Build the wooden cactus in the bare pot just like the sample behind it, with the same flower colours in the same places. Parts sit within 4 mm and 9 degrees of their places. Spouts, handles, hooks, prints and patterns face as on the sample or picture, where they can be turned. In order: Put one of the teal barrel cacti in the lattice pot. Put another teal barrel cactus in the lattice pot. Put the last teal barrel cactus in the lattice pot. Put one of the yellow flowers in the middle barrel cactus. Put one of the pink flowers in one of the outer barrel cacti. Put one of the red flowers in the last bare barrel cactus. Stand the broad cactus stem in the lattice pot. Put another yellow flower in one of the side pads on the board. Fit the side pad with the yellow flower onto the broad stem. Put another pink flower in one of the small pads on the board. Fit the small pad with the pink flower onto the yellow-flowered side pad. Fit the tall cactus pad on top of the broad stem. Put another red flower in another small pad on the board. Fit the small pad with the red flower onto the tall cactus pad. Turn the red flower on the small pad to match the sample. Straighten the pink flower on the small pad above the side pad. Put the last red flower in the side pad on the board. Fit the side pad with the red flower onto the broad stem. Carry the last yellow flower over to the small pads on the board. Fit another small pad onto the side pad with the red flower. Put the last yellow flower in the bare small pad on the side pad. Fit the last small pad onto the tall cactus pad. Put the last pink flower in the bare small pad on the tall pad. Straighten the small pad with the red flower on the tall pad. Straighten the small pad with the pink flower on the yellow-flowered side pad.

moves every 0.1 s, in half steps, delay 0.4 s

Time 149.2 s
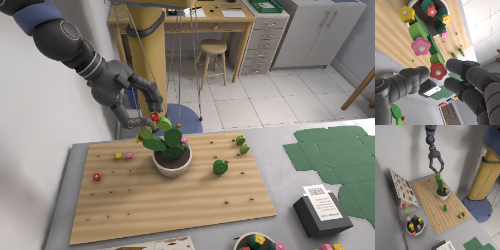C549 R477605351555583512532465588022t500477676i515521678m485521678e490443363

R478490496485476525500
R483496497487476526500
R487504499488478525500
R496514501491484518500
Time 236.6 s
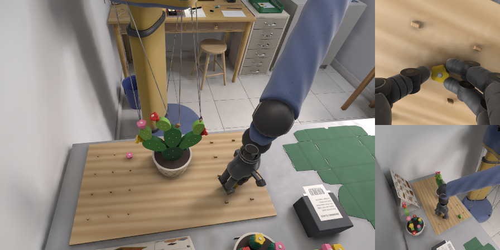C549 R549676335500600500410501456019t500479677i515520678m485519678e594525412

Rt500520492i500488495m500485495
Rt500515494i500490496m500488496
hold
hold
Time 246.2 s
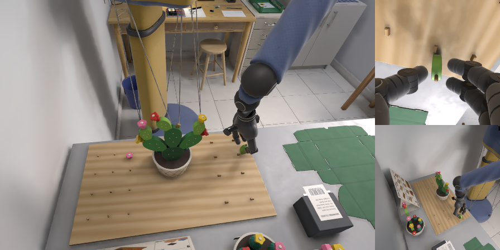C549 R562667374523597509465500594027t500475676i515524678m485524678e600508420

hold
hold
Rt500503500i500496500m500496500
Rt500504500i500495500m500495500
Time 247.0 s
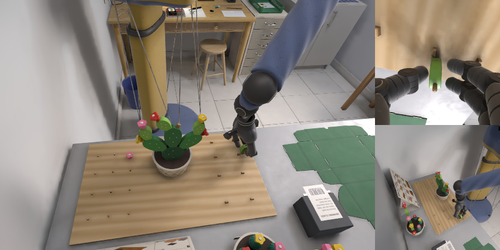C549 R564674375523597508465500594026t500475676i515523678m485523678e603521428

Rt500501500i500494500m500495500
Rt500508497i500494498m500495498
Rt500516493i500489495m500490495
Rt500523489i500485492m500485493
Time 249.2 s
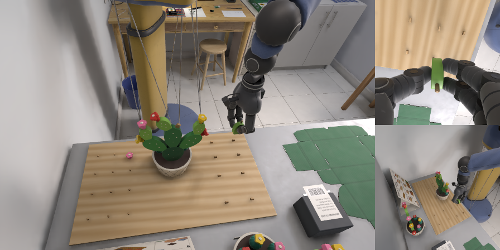C549 R546633370502600504472497596010t500482676i515515678m485515678e607495438

R435412480496504519500
R428422477496504519500
R417452475495506518500e493508476
R409486473495506518500e489530459
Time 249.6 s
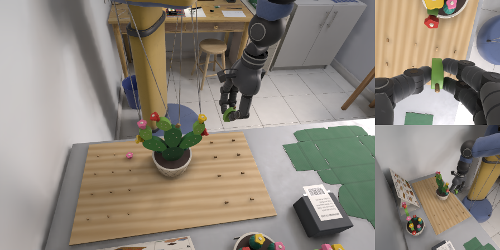C549 R535613366490599501476496597010t500482676i515515678m485515678e608485443

R412526476495504518500
R427554483497504517500
R450556491496502512500
R468540496
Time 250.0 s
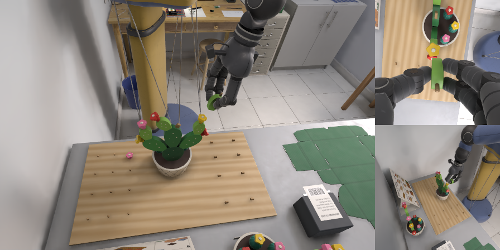C549 R519598361478597499480496598010t500482676i515515678m485515678e607481442

R484518501
R493504505498500501500
R498498504
hold
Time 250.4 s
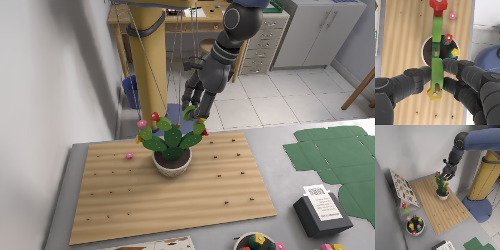C549 R504607356467594498483496598010t500482676i515515678m485515678e606495434

R498498501
R494500502
R491504501
R492504503
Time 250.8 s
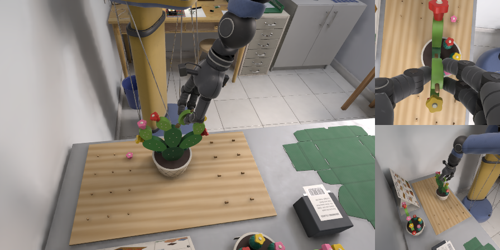C549 R502610356466594497483497598010t500482676i515515678m485515678e606498433

R492504503
R492504503m500484493
R491506501
hold
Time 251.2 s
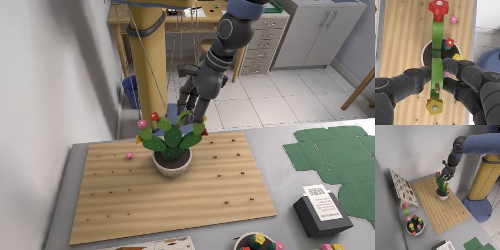C549 R501610356466594497483497598010t500482676i515515678m485515678e605499433

hold
hold
R493506500501502497500
R488512496501506497500
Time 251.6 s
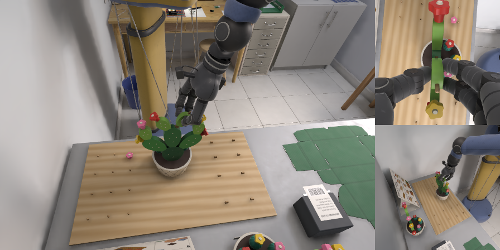C549 R500612356466594497483497598010t500482676i515515678m485515678e605500432

R487516495501508497500
R489516498502506499500
hold
R497508502
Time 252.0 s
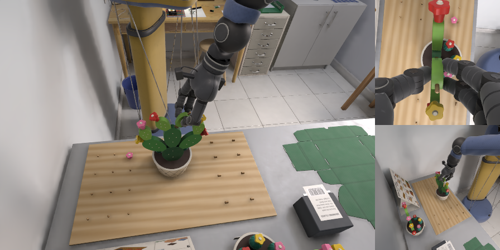C549 R500612356466594497483497599010t500482676i515515678m485515678e605500431

hold
hold
R498502504500502500500
R503498505
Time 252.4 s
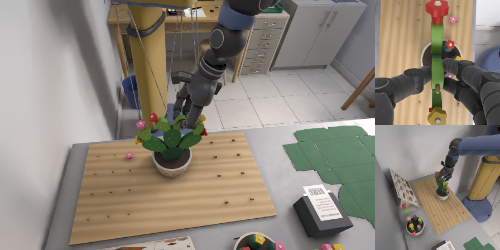C549 R498614355467594499487496599010t500483676i515515678m485515677e603501427

hold
hold
hold
R498498504500508500500
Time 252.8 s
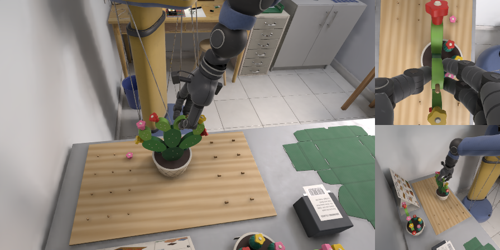C549 R499614355467594499488497599010t500483676i515515678m485515678e603501427

R498498504500514500500
R497498502500510500500
hold
hold
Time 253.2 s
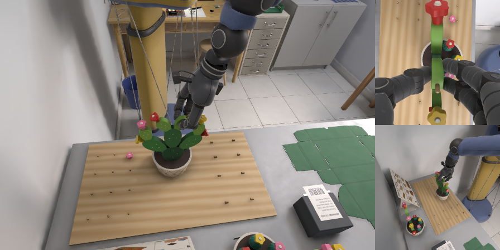C549 R499614355467594499489497599010t500483676i515515678m485515678e603501428

hold
Rt500510497i500491497m500491497
R499496503t500501500i500499500m500499500
Rt500499500i500501500m500501500
R498496501t500498500i500503500m500503500
Rt500497499i500503499m500504499
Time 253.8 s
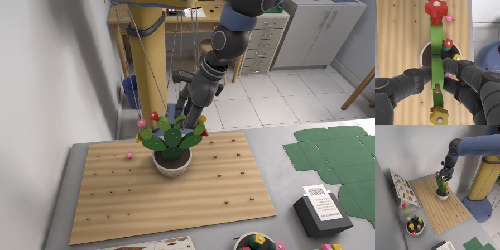C549 R499614355466594501494497600010t500483676i515515678m485515678e603500427

R498496501t500492500i500509500m500508500
R499492503t500491500i500510500m500509500
R502486503t500494500
R508470504500498500500
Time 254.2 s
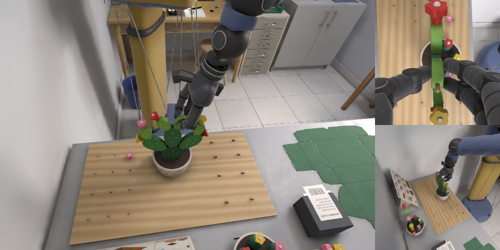C549 R499614355466594501494496600015t500480677i515517678m485518678e603500427

R511450505502494499500
R497434514507484495500e499452503
R478428525510472493500
R456450538512466492500
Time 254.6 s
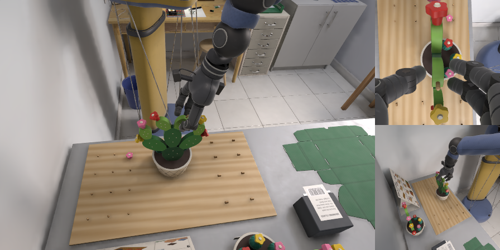C549 R499613355466594501494496600032t500472676i515526678m485526678e603499427

R438482548512464492500
R435516550512464492500
R440540547510462490500
R446556545509462492500
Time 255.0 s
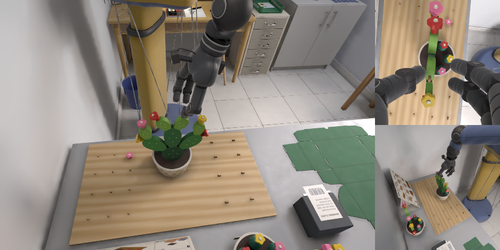C549 R498599358470595501479492598034t500471676i515528678m485527678e603489429

R449562543509464492500
R453566537509464492500e467546438
R453568535509464492500
R454570529506464491500
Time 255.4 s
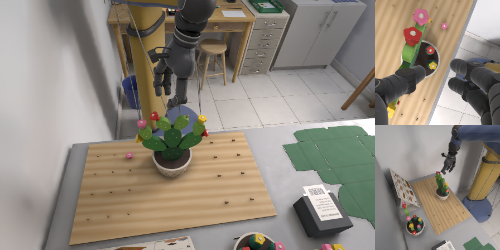C549 R485605368476597501453488587034t500471676i515528678m485527678e599492420

R454572525506464491500
R455574519506462491500
R455574512504462492500
R455574505504462492500
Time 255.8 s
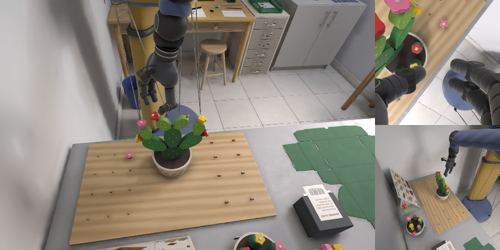C549 R476620375482598501430486570034t500471676i515528678m485527678e592502407

R453574496503462491500
R454572486503464491500
R454570479503464491500
R456566472502462492500
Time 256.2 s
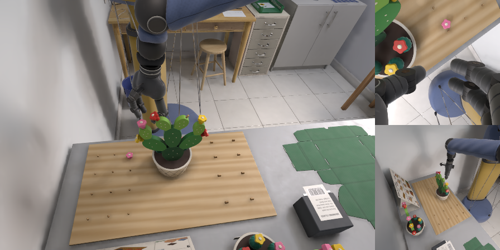C549 R468634378487599501415488551034t500471676i515528678m485527678e581515394

R456564468502462492500
R458564464500462493500
R460564464500464493500
R473556475500474493500
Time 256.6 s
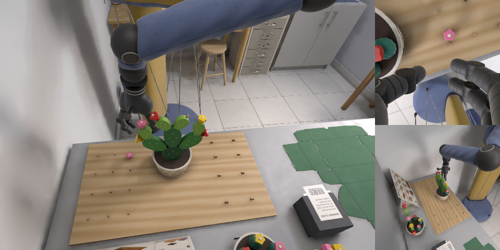C549 R458652374494600501403494522034t500471676i515528678m485527678e566528381

R486544487499486496500
R495524496499494498500
hold
hold
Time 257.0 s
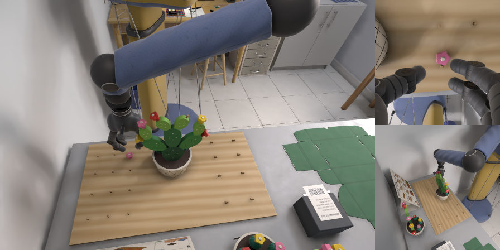C549 R450667366499600501400499495034t500471676i515528678m485527678e552540373

hold
R498508501t500503500i500496500m500496500
R498520501t500502500i500498500m500498500
R498524501t500509498i500493498m500493498
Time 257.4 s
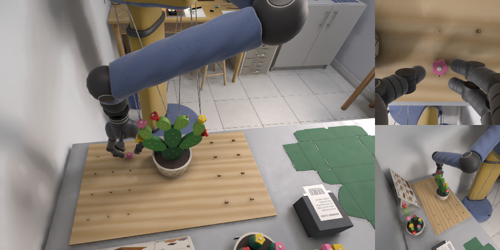C549 R449672364501600501400501490034t500471676i515528678m485527678e548544372

R499518503t500501500i500498500m500499500
R498508504t500507498i500493498m500494498
Rt500498501i500500501m500500501
Rt500503500i500498500m500498500
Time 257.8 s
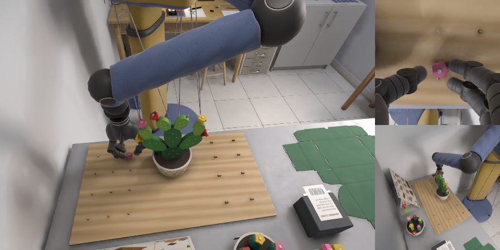C549 R449674364501600501400501490030t500473676i515525678m485525678e547545372

Rt500497501i500503501m500502501
Rt500501501i500497501m500498501
Rt500502501i500496501m500497501
Rm500496500
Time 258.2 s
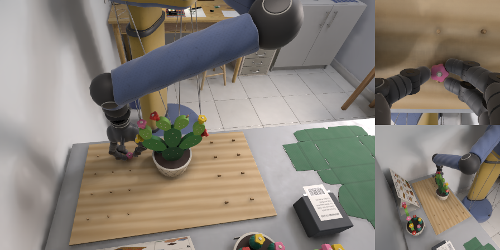C549 R449677364501600501400501490021t500478675i515521677m485521677e547547372

Rt500504500i500494500m500495500
Rt500499500i500499499m500495500
Rt500501500i500498499m500499500
Rt500509497i500493497m500495498
Rt500518493i500487495m500490495
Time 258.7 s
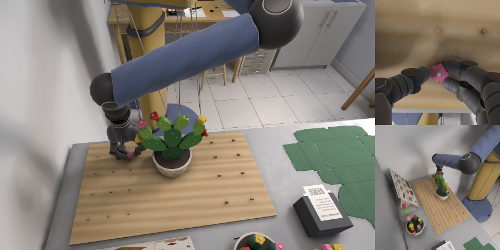C549 R449677364501600501400501490018t500479677i515519679m485519678e547547372

R498498501t500516494
Rm500489496
hold
hold
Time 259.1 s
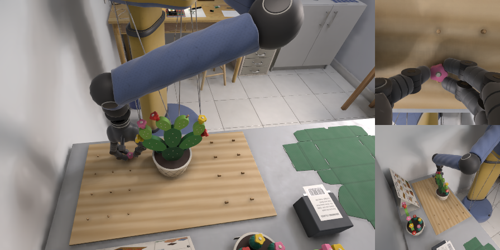C549 R449677364501600501400501490016t500479677i515517678m485517678e547547372

R499470503499502503500
R501440502501506504500
R504414502498512508500
R505400504497516514500t500516493i500486495m500487495
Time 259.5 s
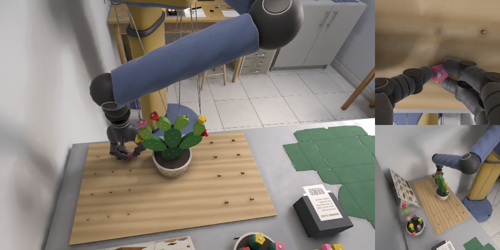C549 R449677364501600501400501490013t500481676i515517678m485517678e547547372

R511392509497520517500t500518492i500485494m500486494
R517392515497520517500t500520491i500483494m500484494
R525394519497520517500
R532398522497520517500
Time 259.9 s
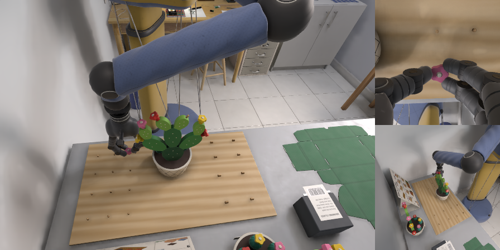C549 R449669364498600501400498493013t500481676i515517678m485517678e552541374

R537402525496520515500
R544404528494520516500
R550406526494520516500
R559408525494520516500
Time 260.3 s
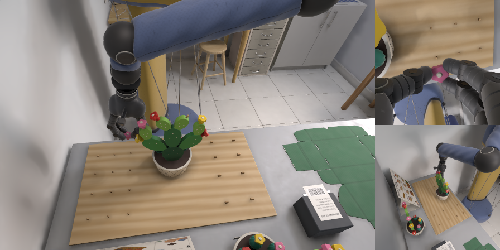C549 R452644367485599499402485509013t500482676i515516678m485517678e568530383

R565416520494520516500e588456619
R574424515494520516500
R584432505493520517500
R589440499493520517500
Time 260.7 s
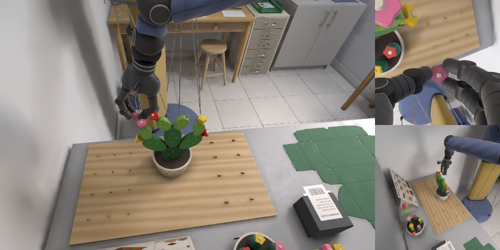C549 R461624372474597498406475524013t500482676i515516678m485517678e586519401

R595452490493518517500
R596462477490518517500
R596472463490518517500e527492588
R589482450489516515500
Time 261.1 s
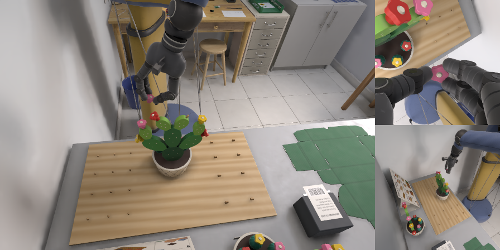C549 R474609374464593498413468537013t500482676i515516678m485517678e603510427

R578494436489516515500
R559504435489514512500
R527516452493510507500
R498524477495504503500
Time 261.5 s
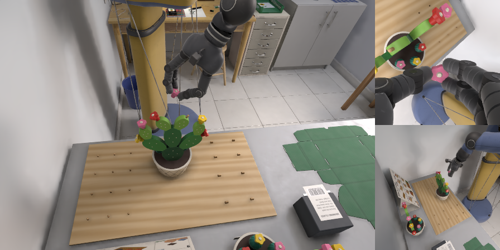C549 R494599370453588497424461551013t500482676i515516678m485517678e612507451

R489518495
hold
hold
R498496504500500500500
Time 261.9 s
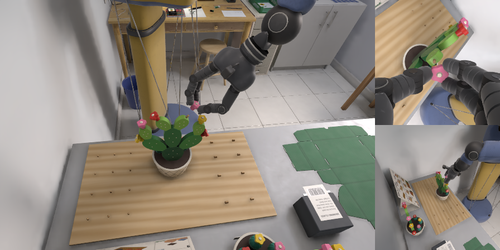C549 R509600356443582498435457563013t500482676i515516678m485517678e613509454

hold
hold
R494502502
R491504501501500502500
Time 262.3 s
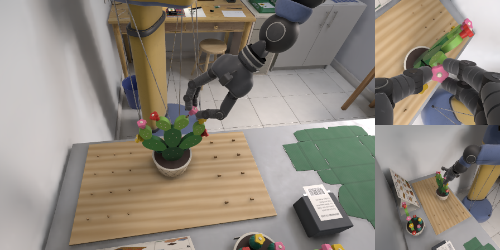C549 R508602355442582497436457564013t500482676i515516678m485517678e612512453

R491504501
R494502502
R494502502
R495504503
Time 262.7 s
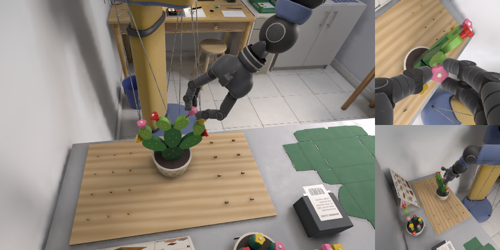C549 R508602355442582497436457563013t500482676i515516678m485517678e612512453

R495502503
hold
hold
hold
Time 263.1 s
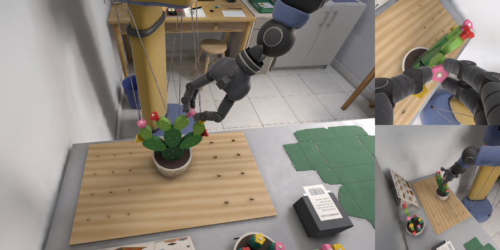C549 R507604355442581497436456563013t500482676i515516678m485517678e612514452

R494502502502500499500
R490508500
R488510501
R491510501
R494506502
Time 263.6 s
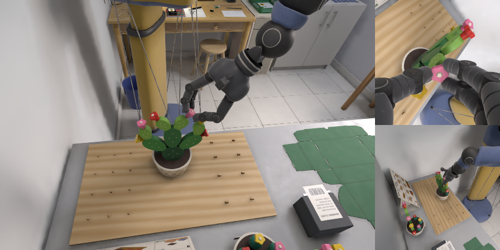C549 R506604355442581497436456563013t500482676i515516678m485517678e612514451

Rt500519492m500483493
hold
hold
R495504503494508499500
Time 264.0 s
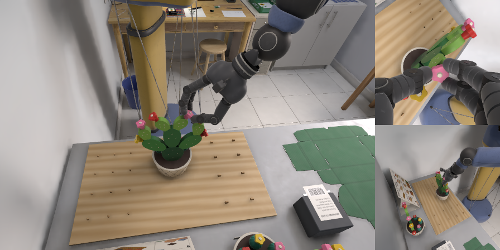C549 R505606354442581498436456563012t500482676i515517678m485517678e611515450

R495504503489516498500
R495504503487518499500
R494504502489516498500
R497502502493510497500
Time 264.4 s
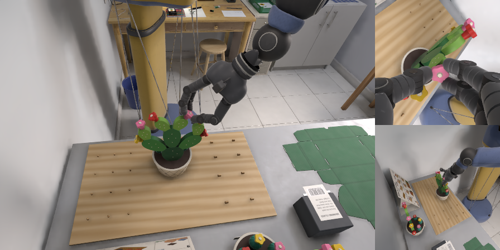C549 R505606354442581498436456563012t500482676i515517678m485517678e611515449

R499502503
R501500504
R502500506
hold
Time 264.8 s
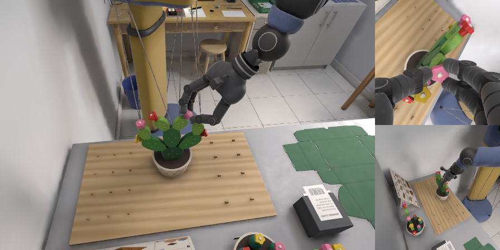C549 R505606354442581498444462574012t500482676i515517678m485517678e611514449

hold
hold
R498498504500496500500e502500499
R501498504500492500500
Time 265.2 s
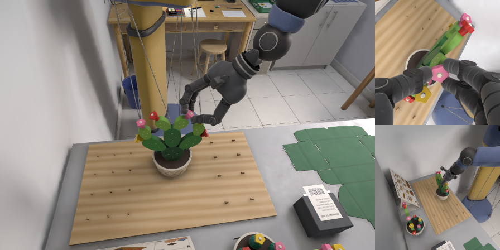C549 R506606354442582498445462574013t500482676i515517678m485517678e611513449

R501498504500492500500
hold
hold
hold
Rt500510497i500491497m500491497
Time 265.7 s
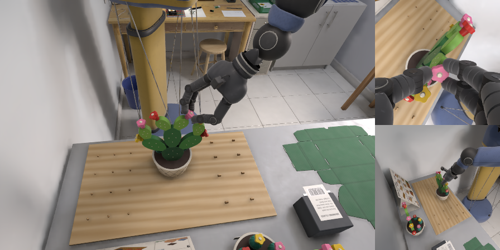C549 R506606355442582497443462573013t500482676i515517678m485517678e612513451

Rt500499500i500499500m500499500
Rt500499500i500501500m500501500
Rt500498500i500503500m500503500
R498496501t500497500i500504500m500504500
R499492503t500493500i500509500m500508500
